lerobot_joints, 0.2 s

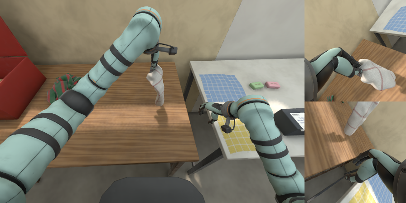R joints 12 35 -2 130 77 -107 37, 411 -238 897, 0 0 -100, 88 48 0, 39, tips 13 13 105, 17 65 106, 3 66 105. L joints 73 14 -31 90 76 -133 94, 555 -9 1066, 0 0 -100, -99 14 0, 0, tips 13 -28 105, 17 -39 104, 4 -39 105. Torso joints 256. Base. Head 0 46. Camera 131 -1 1375, 61 0 -79, 0 -100 0
{"right_j1.pos": 12.3, "right_j2.pos": 35.1, "right_j3.pos": -2.1, "right_j4.pos": 129.6, "right_j5.pos": 76.6, "right_j6.pos": -106.7, "right_j7.pos": 36.7, "right_grip.pos": 49, "right_thumb_x.pos": 12.8, "right_thumb_y.pos": 13.4, "right_thumb_z.pos": 104.5, "right_index_x.pos": 17.4, "right_index_y.pos": 65.2, "right_index_z.pos": 105.6, "right_middle_x.pos": 3.2, "right_middle_y.pos": 65.6, "right_middle_z.pos": 105.1, "left_j1.pos": 72.9, "left_j2.pos": 14.0, "left_j3.pos": -30.5, "left_j4.pos": 90.5, "left_j5.pos": 75.8, "left_j6.pos": -133.0, "left_j7.pos": 94.0, "left_grip.pos": 0, "left_thumb_x.pos": 12.7, "left_thumb_y.pos": -27.7, "left_thumb_z.pos": 104.5, "left_index_x.pos": 17.4, "left_index_y.pos": -38.5, "left_index_z.pos": 104.2, "left_middle_x.pos": 3.7, "left_middle_y.pos": -38.5, "left_middle_z.pos": 105.1, "t1.pos": 255.5, "forward.pos": 0.0, "left.pos": 0.0, "turn_left.pos": 0.0, "pan.pos": 0.0, "tilt.pos": 45.8}

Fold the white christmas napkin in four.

{"right_j1.pos": 12.3, "right_j2.pos": 35.1, "right_j3.pos": -2.2, "right_j4.pos": 129.6, "right_j5.pos": 76.6, "right_j6.pos": -106.7, "right_j7.pos": 36.7, "right_grip.pos": 49, "right_thumb_x.pos": 12.9, "right_thumb_y.pos": 13.2, "right_thumb_z.pos": 104.5, "right_index_x.pos": 17.4, "right_index_y.pos": 65.2, "right_index_z.pos": 105.5, "right_middle_x.pos": 3.2, "right_middle_y.pos": 65.7, "right_middle_z.pos": 105.1, "left_j1.pos": 72.9, "left_j2.pos": 14.0, "left_j3.pos": -30.5, "left_j4.pos": 90.5, "left_j5.pos": 75.8, "left_j6.pos": -133.0, "left_j7.pos": 94.0, "left_grip.pos": 0, "left_thumb_x.pos": 16.2, "left_thumb_y.pos": -55.7, "left_thumb_z.pos": 92.4, "left_index_x.pos": 15.2, "left_index_y.pos": -22.4, "left_index_z.pos": 95.4, "left_middle_x.pos": 4.5, "left_middle_y.pos": -30.1, "left_middle_z.pos": 99.4, "t1.pos": 255.5, "forward.pos": 0.0, "left.pos": -0.2, "turn_left.pos": 0.0, "pan.pos": 0.0, "tilt.pos": 45.8}
